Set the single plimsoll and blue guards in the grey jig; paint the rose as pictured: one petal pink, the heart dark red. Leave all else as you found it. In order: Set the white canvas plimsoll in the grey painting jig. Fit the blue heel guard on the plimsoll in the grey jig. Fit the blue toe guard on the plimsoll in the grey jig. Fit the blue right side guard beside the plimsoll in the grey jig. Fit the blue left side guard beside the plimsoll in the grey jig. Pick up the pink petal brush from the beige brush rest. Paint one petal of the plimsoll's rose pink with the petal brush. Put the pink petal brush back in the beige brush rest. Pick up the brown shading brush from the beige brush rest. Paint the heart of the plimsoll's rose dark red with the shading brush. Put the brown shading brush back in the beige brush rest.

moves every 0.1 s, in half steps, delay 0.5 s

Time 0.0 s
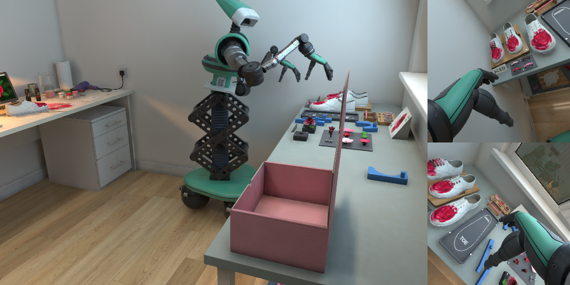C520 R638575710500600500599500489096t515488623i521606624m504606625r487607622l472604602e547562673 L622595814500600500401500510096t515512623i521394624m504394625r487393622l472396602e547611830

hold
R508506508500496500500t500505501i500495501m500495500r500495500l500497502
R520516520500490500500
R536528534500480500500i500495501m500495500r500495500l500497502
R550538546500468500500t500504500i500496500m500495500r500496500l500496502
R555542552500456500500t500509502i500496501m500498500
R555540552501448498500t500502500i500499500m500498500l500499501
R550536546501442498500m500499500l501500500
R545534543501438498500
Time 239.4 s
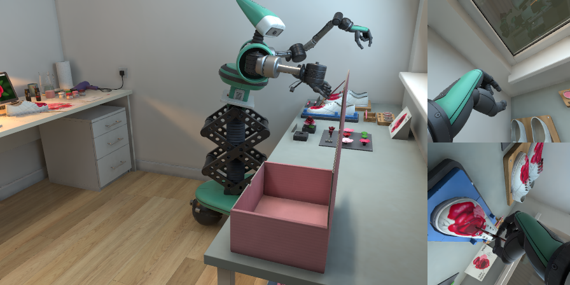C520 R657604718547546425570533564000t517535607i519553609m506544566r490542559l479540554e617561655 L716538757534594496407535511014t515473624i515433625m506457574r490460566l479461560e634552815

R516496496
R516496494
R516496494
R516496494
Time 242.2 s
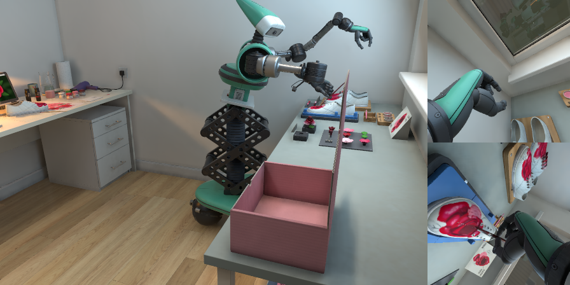C520 R660604718543544421573535559000t517535607i519553609m506544566r490542559l479540554e618560659 L716538757534594496407535511014t515473624i515433625m506457574r490460566l479461560e634552815

R484504506500502500500
R484502506
R484502506
R484502506
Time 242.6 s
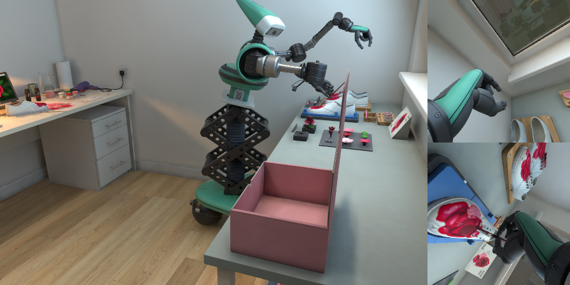C520 R661604719544545422572534560000t517535607i519553609m506544566r490542559l479540554e618560658 L716538757534594496407535511014t515473624i515433625m506457574r490460566l479461560e634552815

R495502505498504501500
R506500502496506501500
R513498497
R516496494500498500500
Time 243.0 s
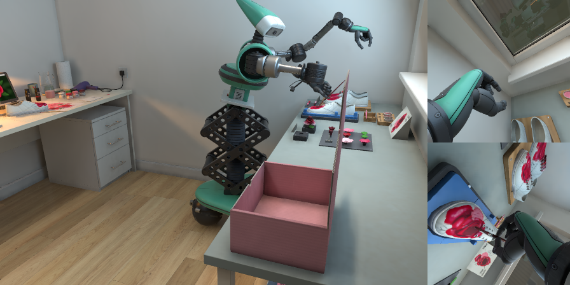C520 R658604719543545422573534560000t517535607i519553609m506544566r490542559l479540554e619561659 L716538757534594496407535511014t515473624i515433625m506457574r490460566l479461560e634552815

R519494492
R516494494502498499500
R507496498500502500500
R497500503
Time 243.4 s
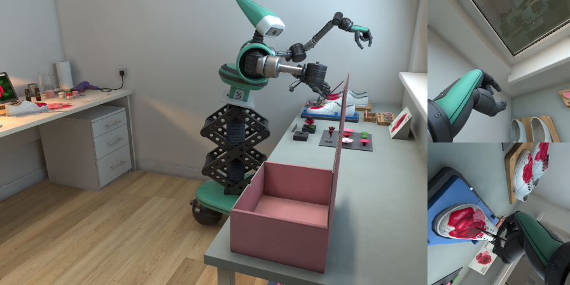C520 R657605720541544420574536557000t517535607i519553609m506544566r490542559l479540554e619562661 L716538757534594496407535511014t515473624i515433625m506457574r490460566l479461560e634552815

R492502506498504501500
R488504505
R486504507498502499500
R484502504
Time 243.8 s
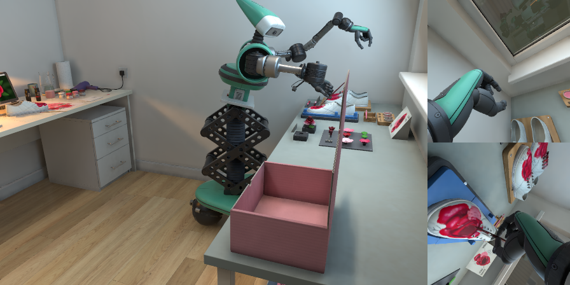C520 R660604719542544421573535558000t517535607i519553609m506544566r490542559l479540554e619561660 L716538757534594496407535511014t515473624i515433625m506457574r490460566l479461560e634552815

R491500504
R496500501
hold
hold
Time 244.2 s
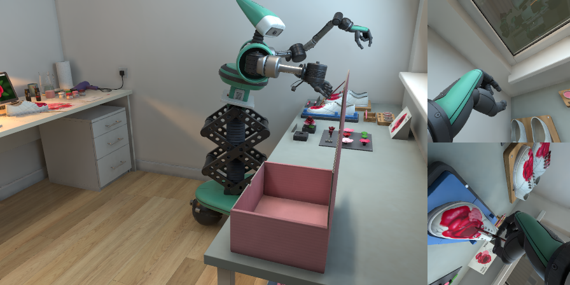C520 R659604720539544419574537556000t517535607i519553609m506544566r490542559l479540554e619561662 L716538757534594496407535511014t515473624i515433625m506457574r490460566l479461560e634552815

R504502501498502501500
R506502502496502501500
R508500500
R511498497
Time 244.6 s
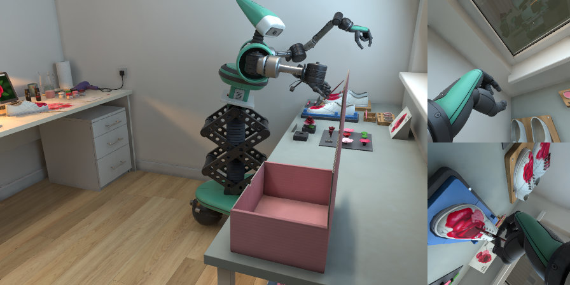C520 R657604720539543419575537556000t517535607i519553609m506544566r490542559l479540554e620562663 L716538757534594496407535511014t515473624i515433625m506457574r490460566l479461560e634552815

R512496495502498499500
R510496494
R502498499500500500500
R497500503498504501500
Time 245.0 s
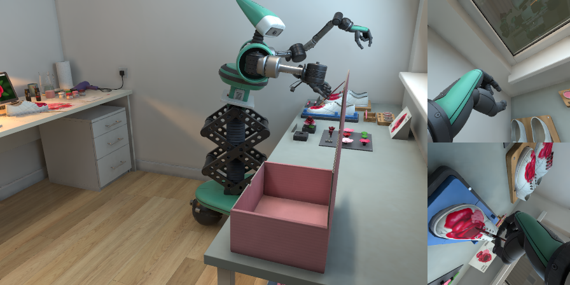C520 R658605720538542418575538554000t517535607i519553609m506544566r490542559l479540554e620562664 L716538757534594496407535511014t515473624i515433625m506457574r490460566l479461560e634552815

R492502506498506501500
R492502506498504499500
R493502502498502499500
R494502500
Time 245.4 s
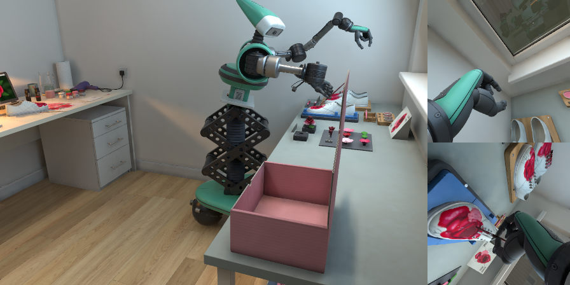C520 R660604720539542418575537555000t517535607i519553609m506544566r490542559l479540554e620562663 L716538757534594496407535511014t515473624i515433625m506457574r490460566l479461560e634552815

Re501494502
R498500501
hold
hold
